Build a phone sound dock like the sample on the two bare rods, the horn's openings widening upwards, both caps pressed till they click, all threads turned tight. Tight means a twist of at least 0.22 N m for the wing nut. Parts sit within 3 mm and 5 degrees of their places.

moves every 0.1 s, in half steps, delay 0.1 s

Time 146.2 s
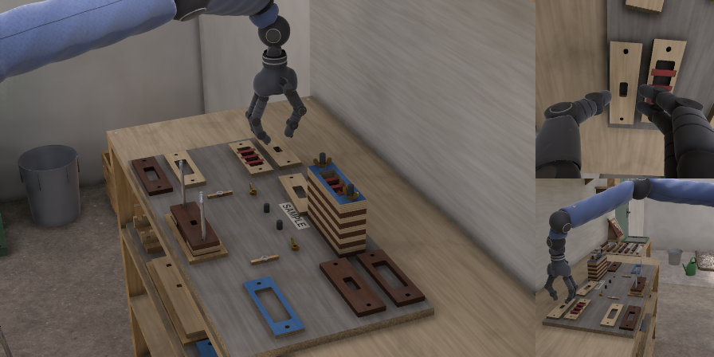C528 R499735758500600500406500465042t500467677i515532678m485531678e455613663

R497518499
R497526499
R498528501
R498522501
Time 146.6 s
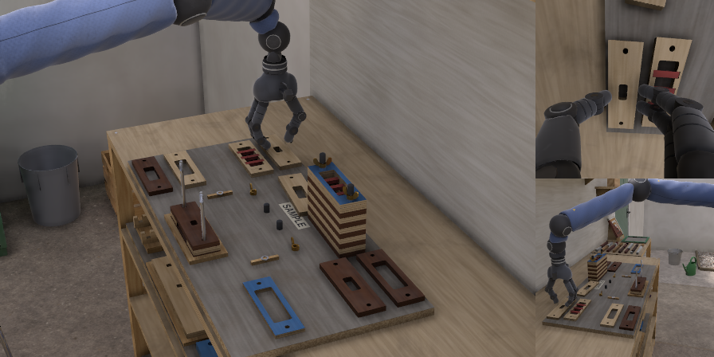C528 R499740758500600500406499465042t500467677i515532678m485531678e455617663

R497516499
R497508499
hold
hold
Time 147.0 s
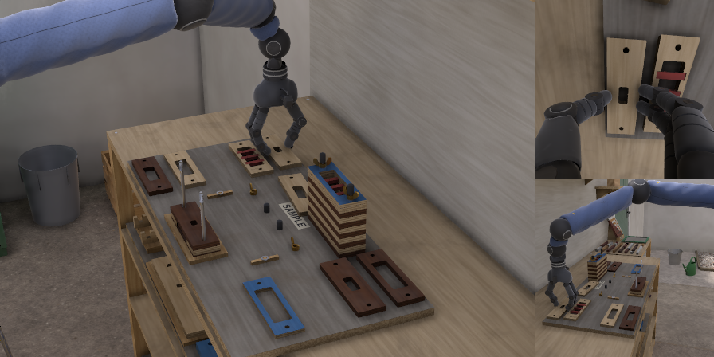C528 R499743758500600500406500465041t500467676i515532678m485531678e455618663

Rt500504500i500496500m500496500
Rt500505500m500495500
Ri500496500
Rt500505500i500496500m500495500
Rt500505500i500496500m500495500
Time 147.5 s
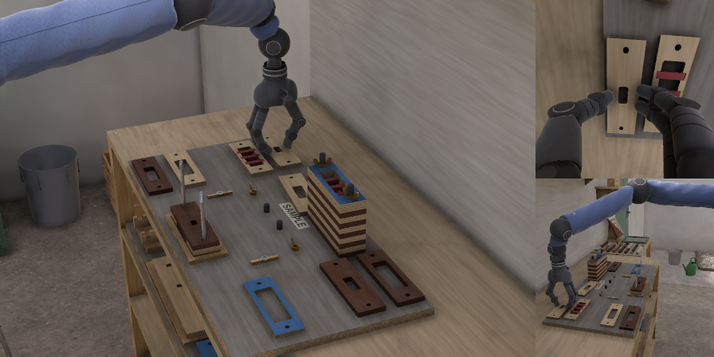C528 R499743758500600500406500465034t500471677i515528678m485528678e455618663

Rt500499500i500501500m500499500
R497502499t500510497i500493498m500492498
Rt500520492i500485495m500485494
Rt500528488i500479493m500478492
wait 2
R496478495
R490458487e505468485
R481446458
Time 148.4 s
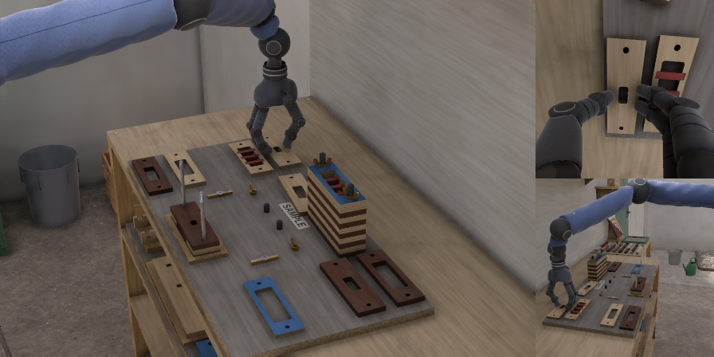C528 R499740758500600500406500465033t500472677i515528678m485528678e455615661

R468450427
R462454407
R459460404
R460462406501500502500
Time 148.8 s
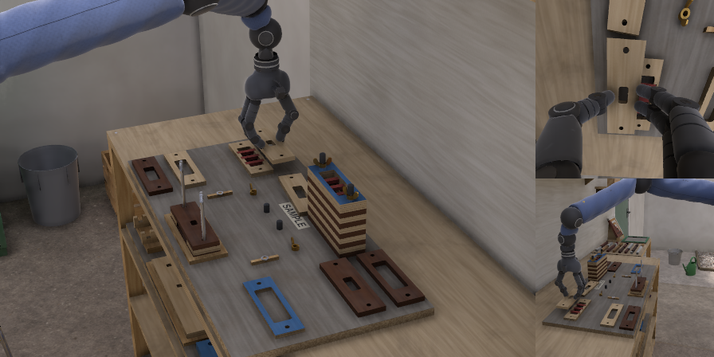C528 R493731743501600500406501465033t500472677i515528678m485528678e464603640

R458464407
R458462407
R458464407e516466412
R460462408
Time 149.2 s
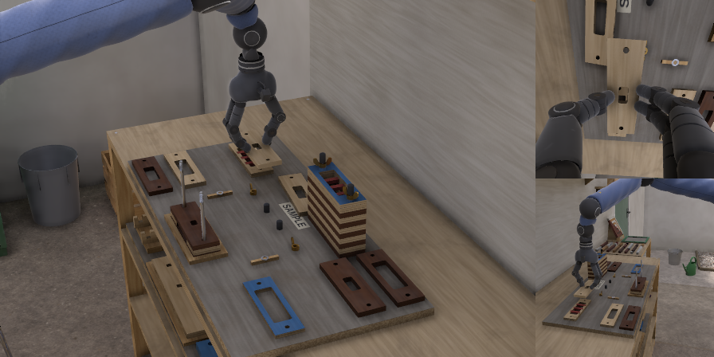C528 R485724723501600501406501465033t500472677i515528678m485528678e469595619

R458464407
R460464406
R460464406
R460462408e500474409
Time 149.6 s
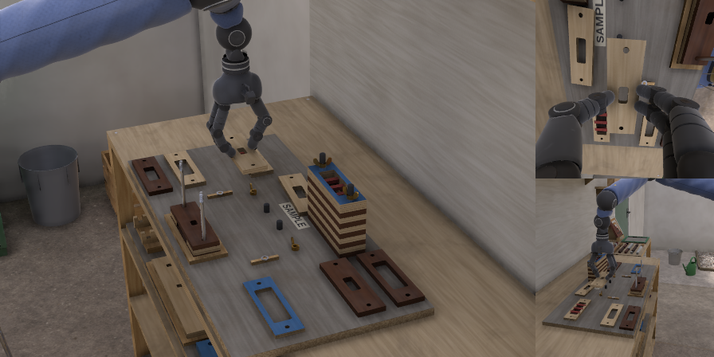C528 R477717703501600501406501465033t500472677i515528678m485528678e471589598

R459462409e496474411
R458464407e493476410
R458464407e490480407
R462466412e487482410
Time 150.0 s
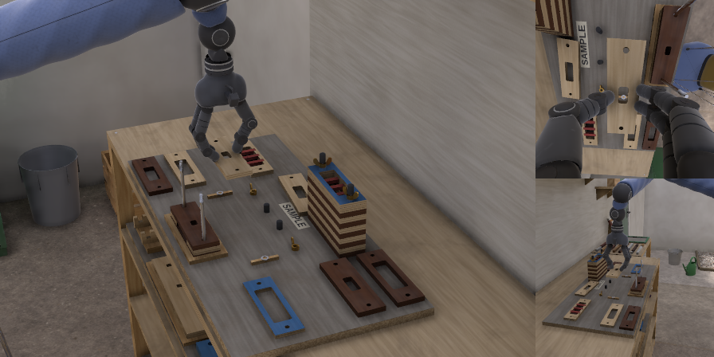C528 R469710684501600501406501465033t500472677i515528678m485528678e469583579

R466468421e486486419
R473474440e490490437
R480482461e492494460
R488492481
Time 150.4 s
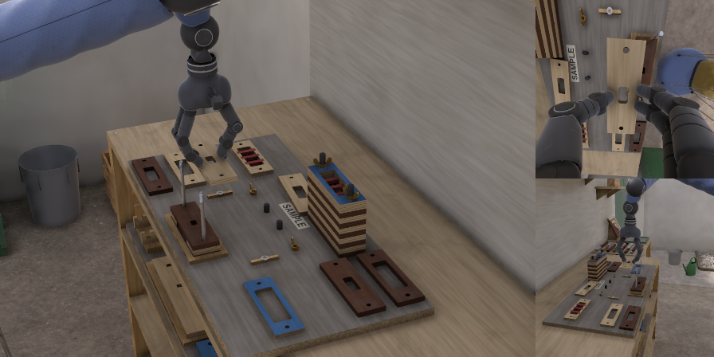C528 R463704669500600501406501465033t500472677i515528678m485528678e467580565

hold
hold
hold
hold
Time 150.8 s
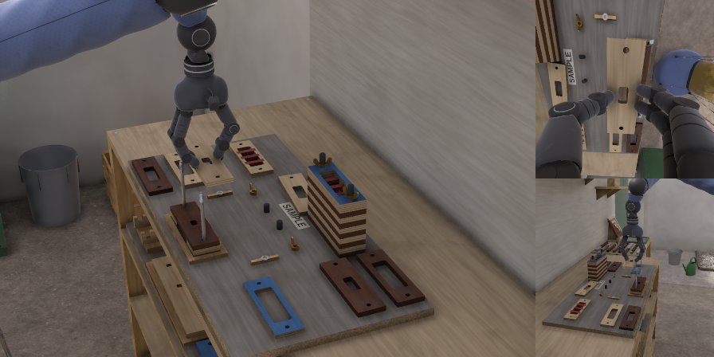C528 R462704667500600500406500465033t500472677i515528678m485528678e466580565

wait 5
R496496502
hold
hold
hold
R475498482
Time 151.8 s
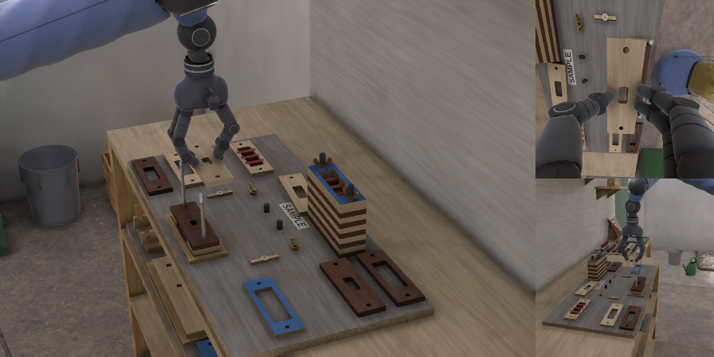C528 R462704667500600500406500465033t500472677i515528678m485528678e466580565

R455498464
R453498463
R466498475
R482502488
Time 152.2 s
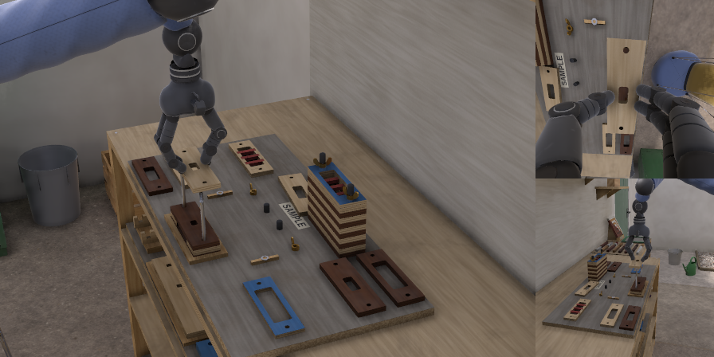C528 R454704660500600501406500465033t500472677i515528678m485528678e466580559

R493504499
R497506503
R497504503e501504497
R496504502e501504497
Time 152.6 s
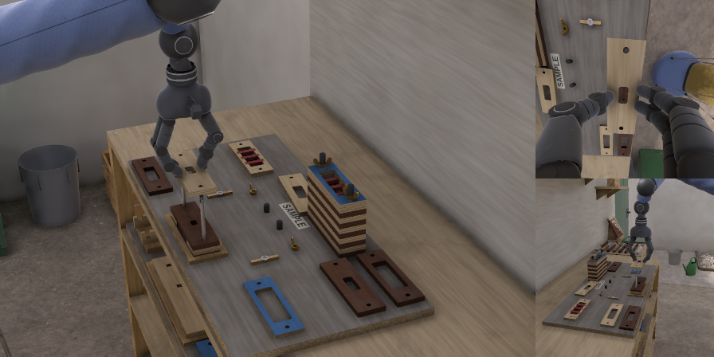C528 R454705660500600500406500465033t500472677i515528678m485528678e466581559

R496504500e502506495
R497504499e502508495
R498500501e502506495
Re500504496
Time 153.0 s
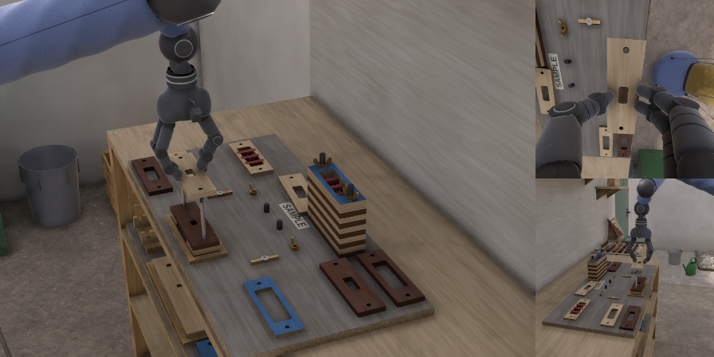C528 R454706660500600500406500465033t500472677i515528678m485528678e466581559

hold
R496498502501500502500
R498502501502500504500
R502508499502500506500
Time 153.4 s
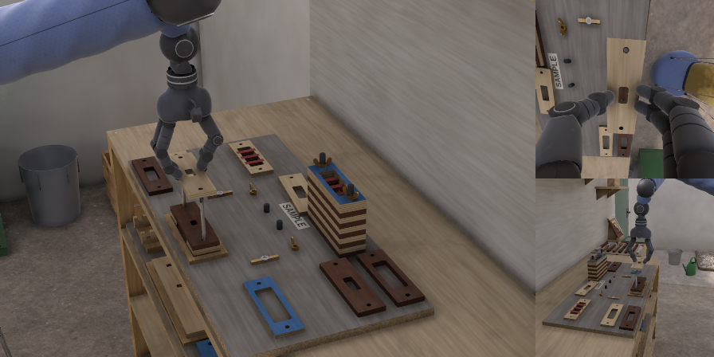C528 R454707660498600501406499465033t500472677i515528678m485528678e466582558

R502512499503500507500
R500514500
R498518501502500504500
R498522501
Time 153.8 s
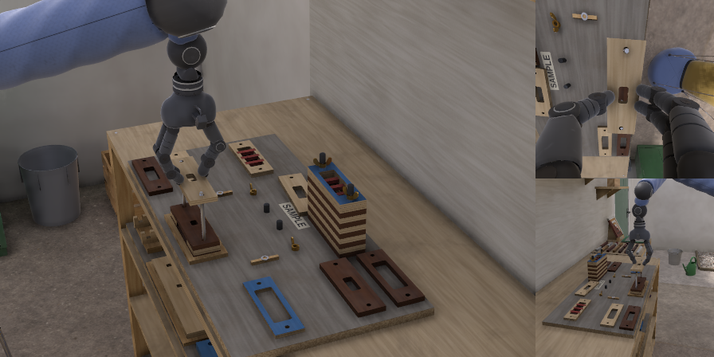C528 R454710660494600502407495465033t500472677i515528678m485528678e467586556

R496530502498502496500
R494538502497502493500e511516521
R493558503497500493500e515526526
R495572504497500493500e519540525
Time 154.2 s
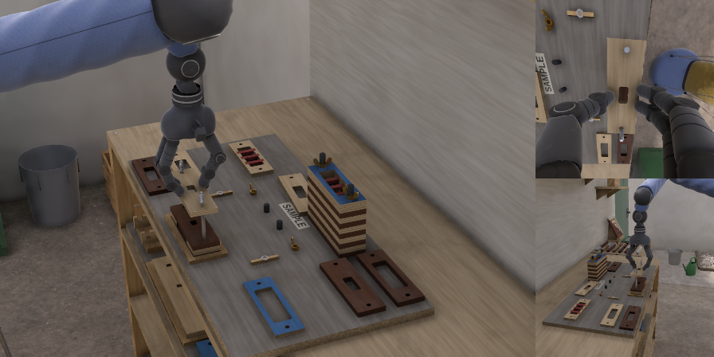C528 R454719660497600501406498465033t500472677i515528678m485528678e469589560

R496572502e517548521
R498554501501500497500e511538506
R498536501e507530501
R496522502
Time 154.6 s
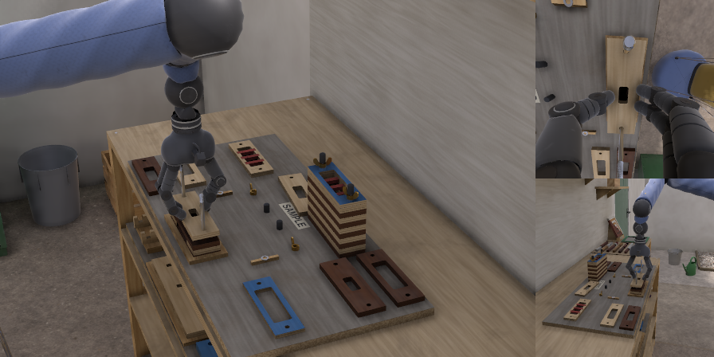C528 R454732660499600500406499465033t500472676i515528678m485528678e472597564

R496510502
hold
hold
Rt500527489m500478492
Rt500520493i500485495m500484495
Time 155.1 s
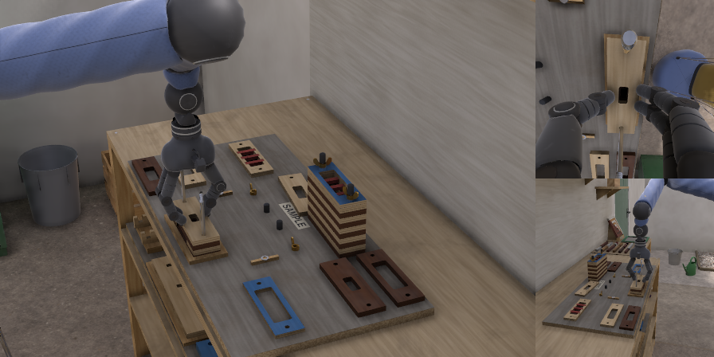C528 R454734660499600500406499465034t500471676i515528678m485528678e472598564

Rt500506497i500495498m500495498
Rt500497500i500502500m500503500
Rt500495500i500504500m500504500
hold
Ri500504500m500503500
Rt500497500i500502500m500501500
Ri500500501
Ri500499500
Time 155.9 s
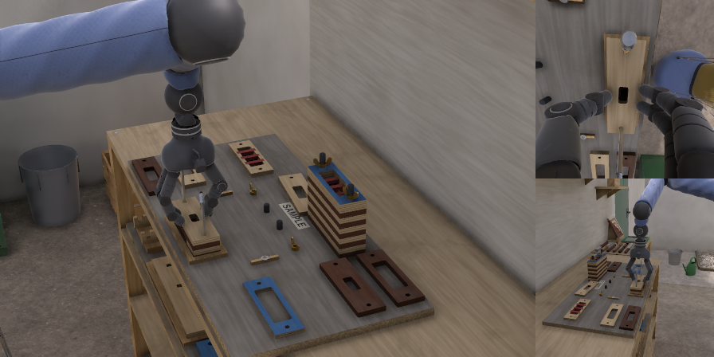C528 R454734660499600501406500465043t500466676i515532678m485532678e472598564

R496492502t500501500
R496470502
R498444501
R500414500e482448477
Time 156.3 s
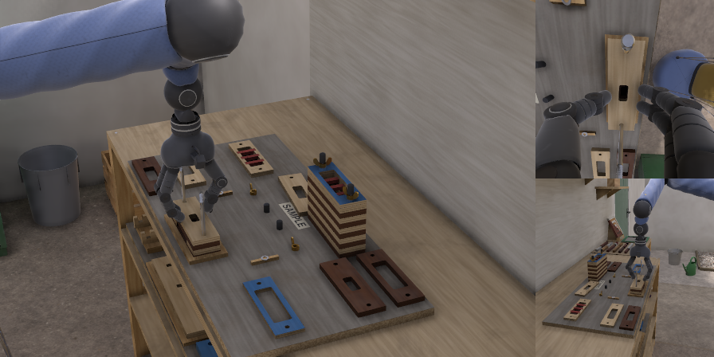C528 R454728660499600501406500465042t500467676i515531678m485532678e471595563

R503394497e475436471
R515388490e471436460
R532398478e470448452
R558422461e471466440
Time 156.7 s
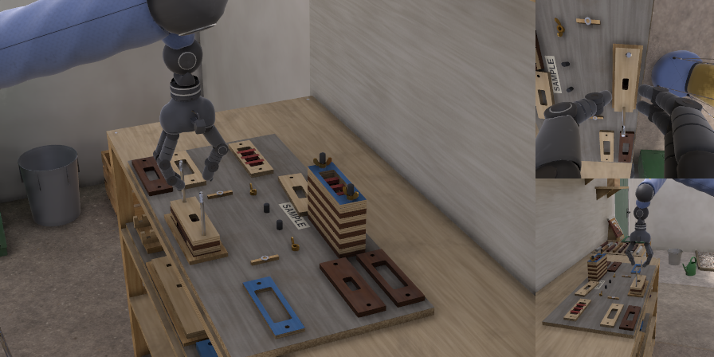C528 R458707657500600501406500465041t500467676i515531678m485532678e465582555

R578450449e476486436
R591480441e482504440
R592498441
R590516440
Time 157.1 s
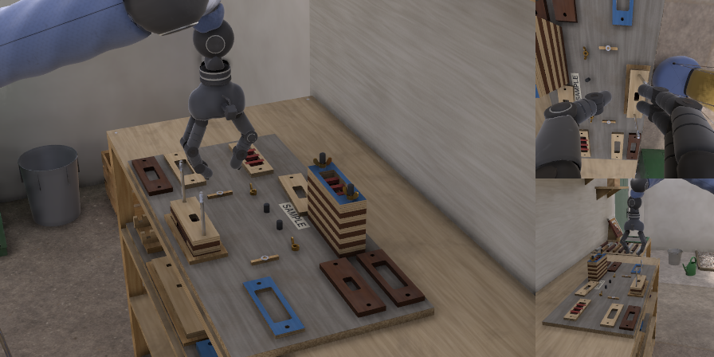C528 R476701646499600501406499465041t500467676i515531678m485532678e461581542

R588528440
R587540443e501532470
R585544444e502530480
R583548444e504530483
